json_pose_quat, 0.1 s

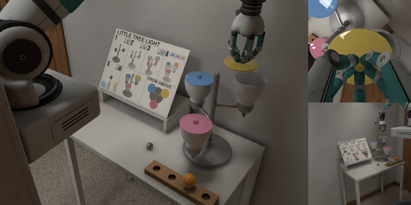R 678 -265 423, 0 1 -100, -29 -96 0, 12, tips 0 -15 146, 14 -4 146, 8 11 146, -8 11 147, -13 -5 146. Base. Camera -235 -526 845, 69 46 -55, 56 -83 0
{"arm": {"position": [0.678, -0.265, 0.423], "rotation": [0.002, -0.989, 0.149, 0.001], "gripper": 0.012, "thumb": [0.000, -0.015, 0.146], "index": [0.014, -0.004, 0.146], "middle": [0.008, 0.011, 0.146], "ring": [-0.008, 0.011, 0.147], "little": [-0.013, -0.005, 0.146]}, "base": [0.000, 0.000, 0.000]}

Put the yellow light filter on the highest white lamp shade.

{"arm": {"position": [0.677, -0.268, 0.423], "rotation": [-0.002, -0.988, 0.152, 0.000], "gripper": 0.000, "thumb": [0.000, -0.008, 0.142], "index": [0.003, 0.000, 0.139], "middle": [0.001, 0.002, 0.140], "ring": [0.000, 0.000, 0.139], "little": [-0.001, -0.001, 0.139]}}
